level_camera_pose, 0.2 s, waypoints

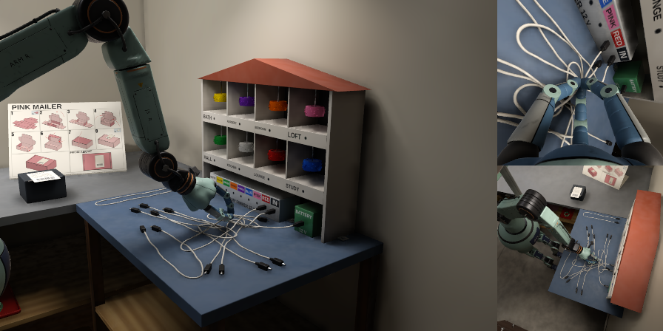R -52 413 1116, 64 64 42, 74 -38 -55, 0, tips 0 -6 149, 4 4 148, -7 6 149. Base. Camera 454, 0 24 97, 100 -1 0
R487603529564564542574462445000t500500500i500500500m500500500 B500500500

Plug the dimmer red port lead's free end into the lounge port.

R484598525564564542574462445006t500516491i486490490m517488489
